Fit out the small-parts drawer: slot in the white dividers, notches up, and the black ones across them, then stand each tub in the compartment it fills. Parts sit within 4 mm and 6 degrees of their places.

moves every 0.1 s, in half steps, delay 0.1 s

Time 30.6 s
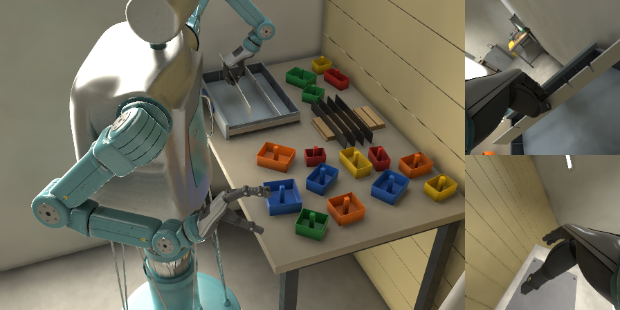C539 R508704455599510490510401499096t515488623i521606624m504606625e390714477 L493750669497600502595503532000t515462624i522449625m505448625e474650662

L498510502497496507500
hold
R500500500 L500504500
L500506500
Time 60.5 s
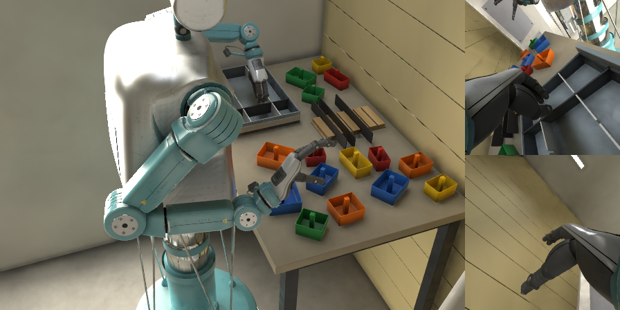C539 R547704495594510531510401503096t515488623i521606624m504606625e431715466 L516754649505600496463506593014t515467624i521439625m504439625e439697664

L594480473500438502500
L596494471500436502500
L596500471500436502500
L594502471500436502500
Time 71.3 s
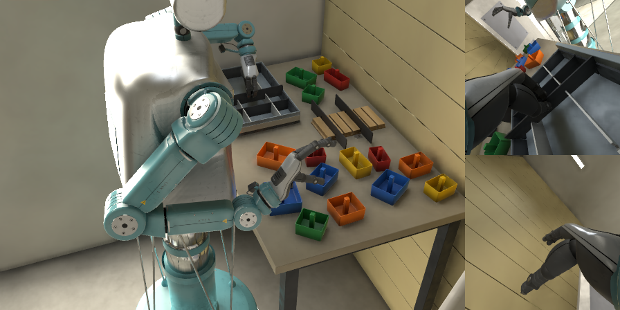C539 R547704495594510531510401503096t515488623i521606624m504606625e431715466 L507762664503600491475509596000t516461624i521447625m504448625e443701662

L500512502
L500512500
L502512500
L502512500
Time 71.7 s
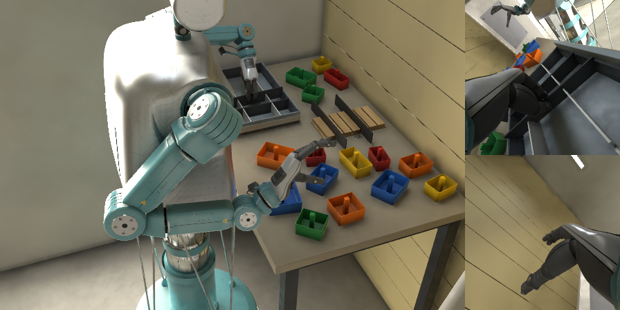C539 R547704495594510531510401503096t515488623i521606624m504606625e431715466 L507764665503600491475509596000t516461624i521447625m504448625e443702661

L502512500
L502512500
L502508502
L500504502
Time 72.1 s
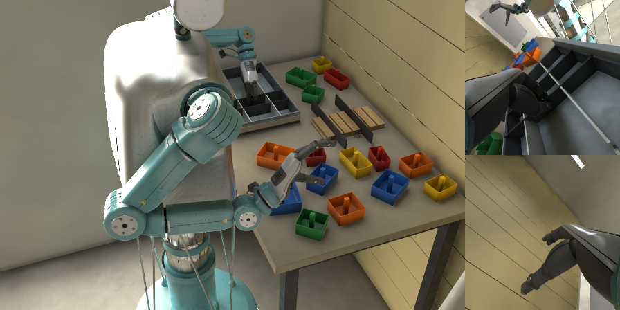C539 R547704495594510531510401503096t515488623i521606624m504606625e431715466 L507767664503600491475510596000t515461624i521447625m504448626e444703661

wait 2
Lt499495499i500503499m500502499
L500500500t500499500i500501500m500501500
Lt500501500i500499500m500499500
Lt500501500i500499500m500498500
Lt500502500i500498500m500498500
Lt500503500i500497500m500497500
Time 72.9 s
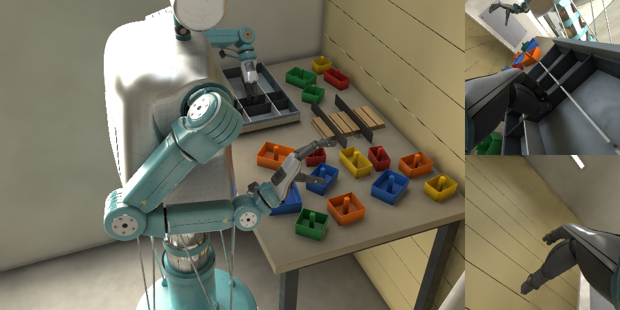C539 R547704495594510531510401503096t515488623i521606624m504606625e431715466 L507767664503600491475509596002t515463624i521445626m504446626e444703661

Lt500506500i500494500m500493500
Lt500504500
L500492500t500502500
L500482500
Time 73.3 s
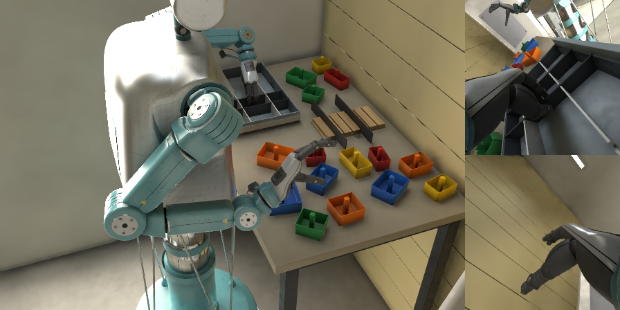C539 R547704495594510531510401503096t515488623i521606624m504606625e431715466 L507767664503600491475509596013t515468624i521440626m504439626e444703661

L504462499
L509440496500496500500
L532430489500482500500e489470515
L559438479502468500500
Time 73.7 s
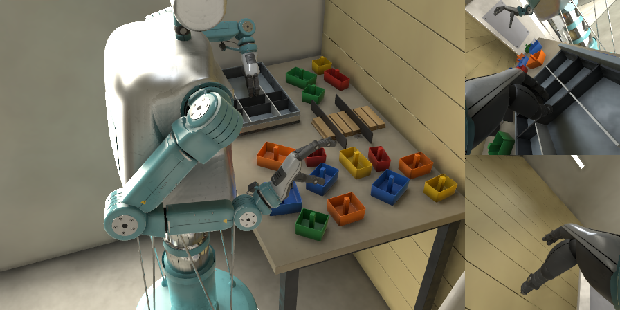C539 R547704495594510531510401503096t515488623i521606624m504606625e431715466 L509757664504600492473509596014t515468624i521439626m504439626e442700662

L580454472502458502500
L592474470500452502500
L595488467500448502500
L597496466502448502500
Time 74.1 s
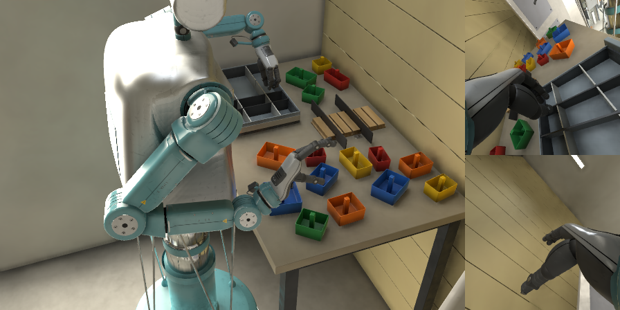C539 R547704495595510531510401503096t515488623i521606624m504606625e431714466 L526749658504600494444507582014t515468624i521439626m504439626e445699663

L597500466502448500500
L599500466502448500500
L599500466502448502500
L599500466502448502500
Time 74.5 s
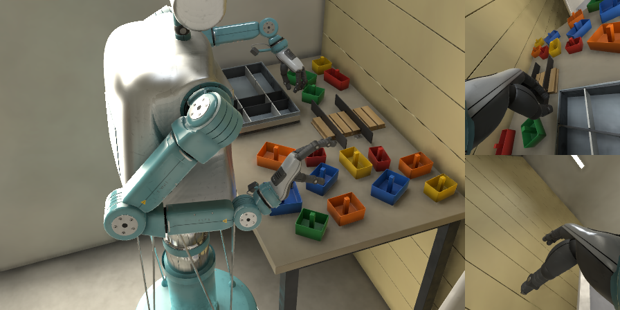C539 R547704495595510531510401503096t515488623i521606624m504606625e431714466 L547748651504600498417505556014t515468624i521439626m504439626e454704660

L599502468500446502500
L597502468500446502500
L597502466500448502500
L597502466502448502500
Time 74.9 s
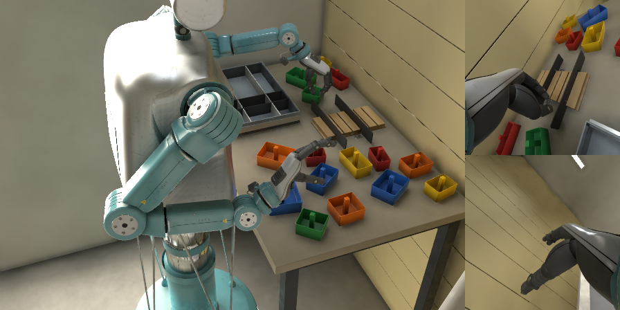C539 R547704495595510531510401503096t515488623i521606624m504606625e431714466 L568748644503600499402503520014t515468624i521439626m504439626e470708653

L597510468503448503500
L597520468501448504500
L584532471500454502500
L567544477500464502500
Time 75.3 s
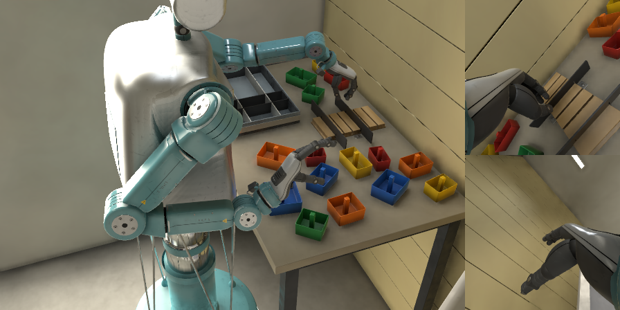C539 R547704495595510531510401503096t515488623i521606624m504606625e431714466 L588750637501600499401501483014t515468624i521439626m504439626e489709639

L542544487502476502500
L519536494502488502500
L504522499
L500510500
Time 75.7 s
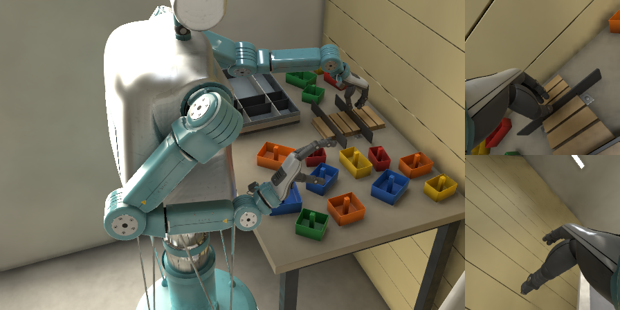C539 R547704495595510531510401503096t515488623i521606624m504606625e431714466 L596758634500600500405500469014t515468624i521439626m504439626e500707628

hold
hold
L498504500
L498516500
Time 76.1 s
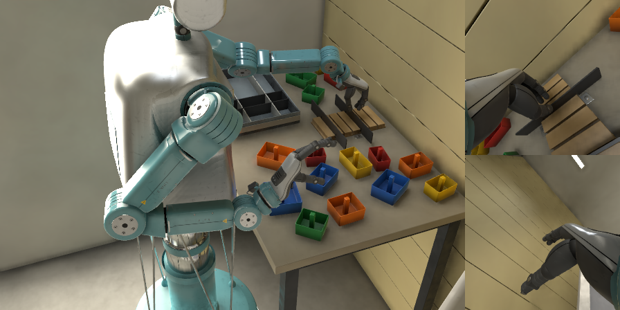C539 R547704495594510531510401503096t515488623i521606624m504606625e431714466 L596759634500600500405500469014t515468624i521439626m504439626e500707627

L500528502500498500500t500497500i500504500m500504500
L500532500t500495500i500506500m500506500
L500526500t500495500i500506500m500506500
L500520500t500495500i500507499m500506499
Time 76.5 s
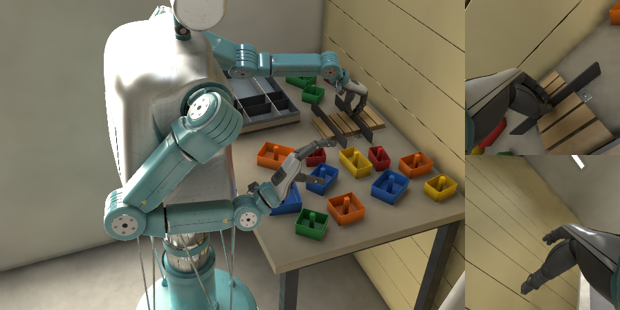C539 R547704495594510531510401503096t515488623i521606624m504606625e431714466 L596764634500600500405500468006t515464624i521443626m504443626e500707626

L500512500t500495500m500506499
L500506500t500499500m500502500
Lt500496498i499502499m500501499
Lt501491496i499504498
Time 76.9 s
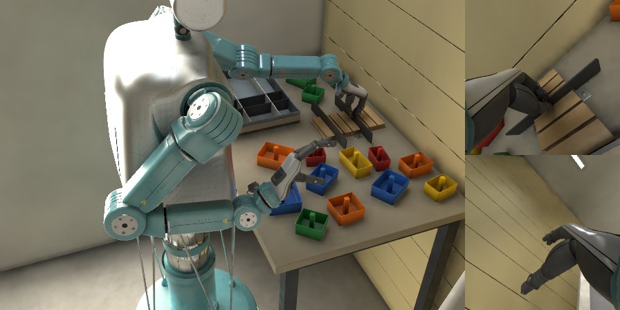C539 R547704495594510531510401503096t515488623i521606624m504606625e431714466 L596766634500600500405500468000t515463625i522448625m504447626e501707625

Lm501502498
L500502500t501491497i500505498m501503499
hold
L500494500
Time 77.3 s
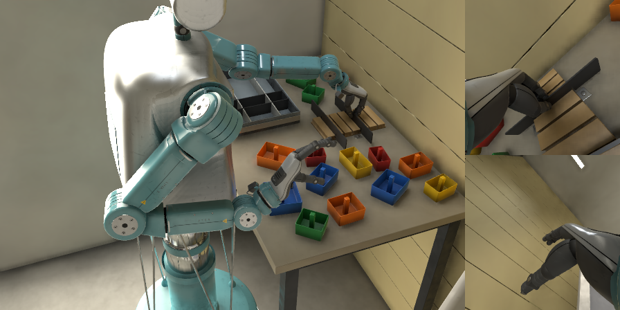C539 R547704495594510531510401503096t515488623i521606624m504606625e431714466 L596766634500600500405500468000t516461624i521448625m504447625e501707625

L500484500
L500462500
L500434500
L488418509500494500500
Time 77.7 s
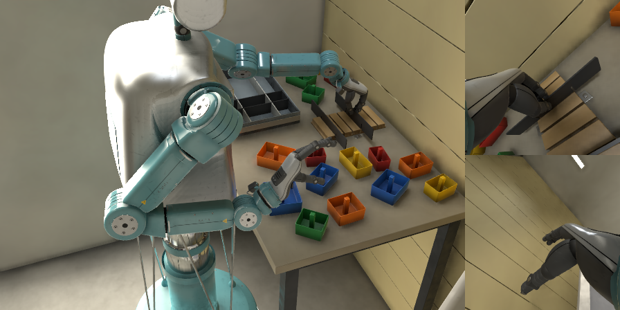C539 R547704495594510531510401503096t515488623i521606624m504606625e431714466 L596761634500600500405500468000t516461624i522448625m504447625e500707626

L466416524500486500500
L443434539500476502500
L429454548502468502500
L421476552502464502500e446518543
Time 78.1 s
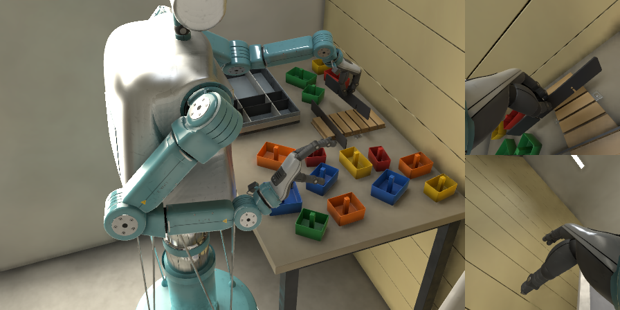C539 R547704495594510531510401503096t515488623i521606624m504606625e431714466 L587745640500600501410500456000t516461624i522448625m504447625e495708633

L419490553500462502500
L417498553501462504500
L418500555503464503500
L420502554503464503500
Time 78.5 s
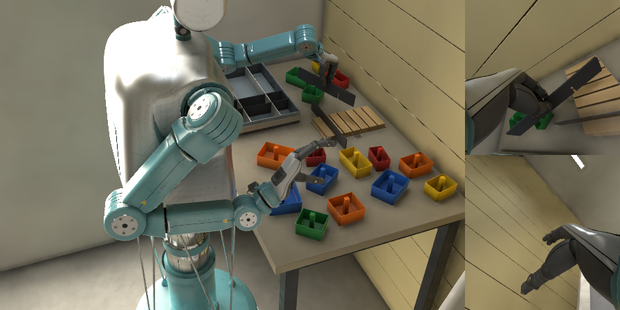C539 R547704495594510531510401503096t515488623i521606624m504606625e431715466 L570742651499600502425500434000t516461624i522448625m504447625e483712641

L420502554500462502500
L420502554500462502500
L420502554501464504500
L420500554501464504500
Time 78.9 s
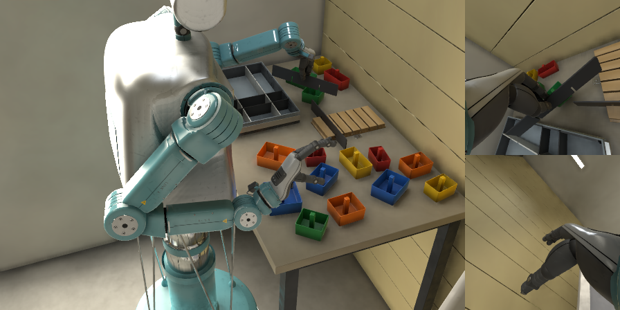C539 R547704495594510531510401503096t515488623i521606624m504606625e431715466 L553743663497600502446500416000t516461624i522448625m504447625e472715646

L419500553501464504500
L419500553501464504500e453494519
L420500554501464504500e453492519
L420500554501464504500e454492516
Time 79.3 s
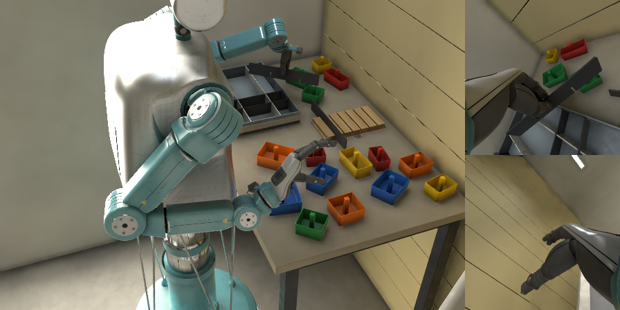C539 R547704495594510531510401503096t515488623i521606624m504606625e431715466 L536743675495600501470500405000t516461624i522448625m504447625e461715650

L419502553501464504500
L419500553500462502500
L420500554500462502500
L420502554501464504500
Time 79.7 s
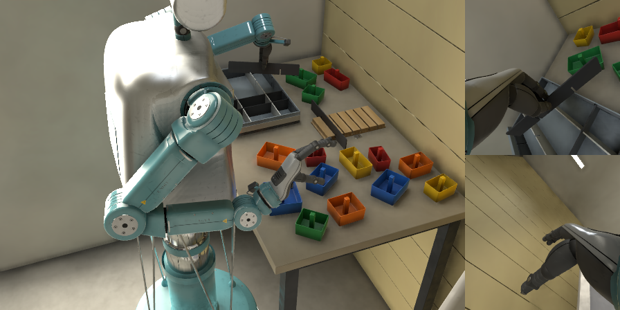C539 R547704495594510531510401503096t515488623i521606624m504606625e431714466 L518743686493600499497499400000t516461624i522448625m504447625e451713653

L419506553501464504500
L425512549501466504500
L432520546498470502500
L450524534500478502500
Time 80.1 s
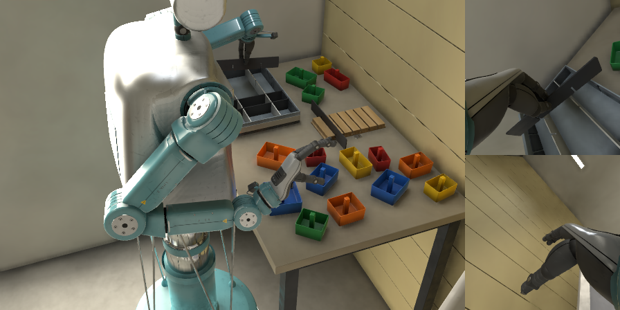C539 R547704495594510531510401503096t515488623i521606624m504606625e431714466 L502745697491600497523499403000t516461624i522448625m504447625e444712654

L471522519500488502500
L489516506500494502500
hold
hold
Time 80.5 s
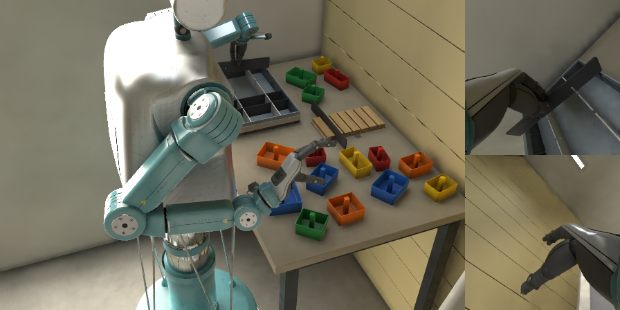C539 R547704495594510531510401503096t515488623i521606624m504606625e431714466 L496749701491599496531499405000t516461624i522448625m504447625e441713653

hold
L500500500
L500504498507502503500
L500510498511502506500e497498503
L499512496512502508500
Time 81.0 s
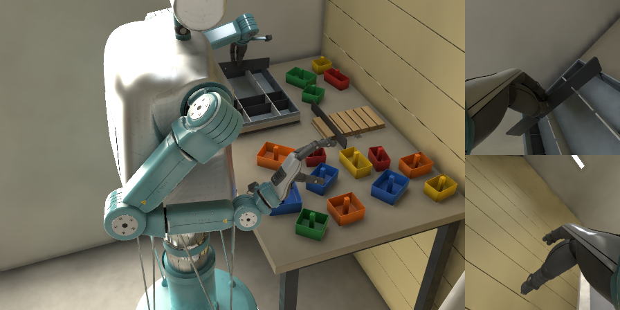C539 R547704495594510531510401503096t515488623i521606624m504606625e431714466 L496749701489599500530503405000t516461624i522448625m504447625e440713653

L500510498508500507500
L500508500
L500508500
L500510500
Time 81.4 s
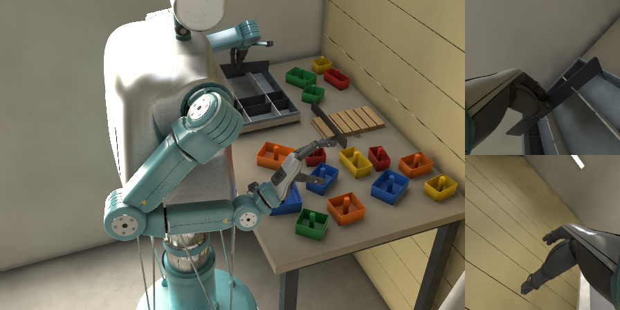C539 R547704495594510531510401503096t515488623i521606624m504606625e431715466 L496751701486599504530508405000t516461624i522448625m504447625e440713653

L500512500
L500512500
L500508500
hold
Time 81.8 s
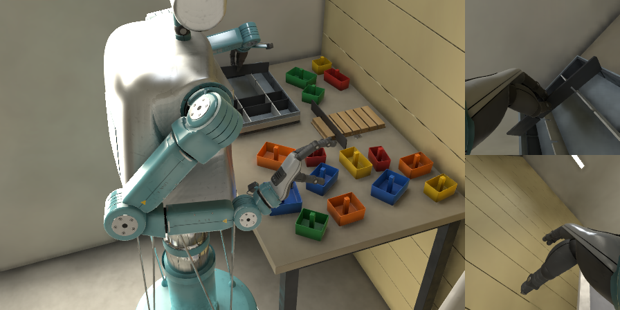C539 R547704495594510531510401503096t515488623i521606624m504606625e431715466 L496754701486599504530508405000t515461624i522448625m504447625e441714653

Lt502492498i499504499m500504498
hold
hold
L500504500
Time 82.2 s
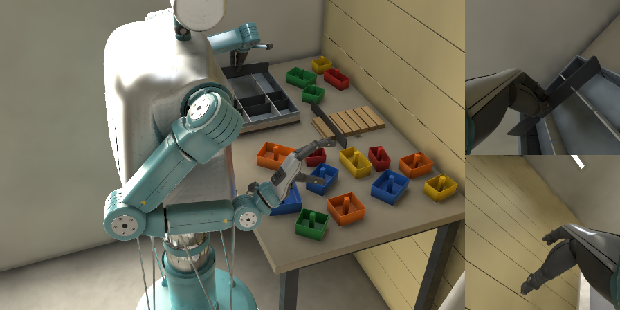C539 R547704495594510531510401503096t515488623i521606624m504606625e431715466 L496754701486599504530508405000t516461624i521447625m504447625e440714652

L500508500502500498500
L500510500503500495500
L500510500503500495500
L500508500501500496500
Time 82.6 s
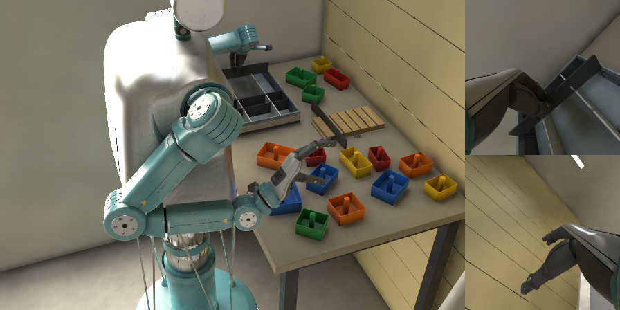C539 R547704495594510531510401503096t515488623i521606624m504606625e431715466 L496755701488599505530509405000t515461624i521447625m504447625e439714652

L500506500501500496500
L500504500503500493500
L500506500503500493500
L500506500501500496500
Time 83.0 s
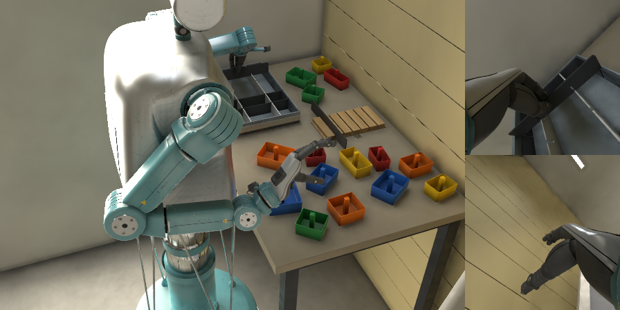C539 R547704495594510531510401503096t515488623i521606624m504606625e431715466 L495757701492599507531509405000t515461624i521447625m504447625e437715651

hold
hold
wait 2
L504500501499500504500
L506504501499500506500
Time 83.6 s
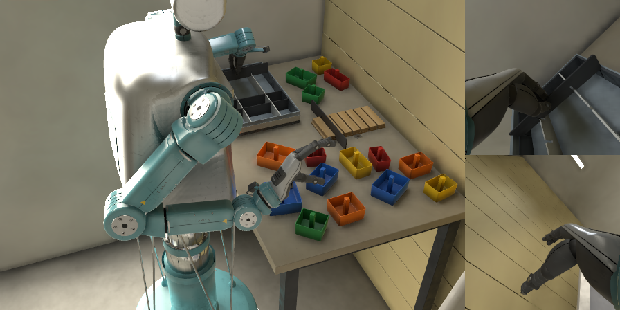C539 R547704495594510531510401503096t515488623i521606624m504606625e431715466 L495757700493599507531509405000t515461624i521447625m504447625e437715650

L504508501
L504510501
L502510502
L502512502
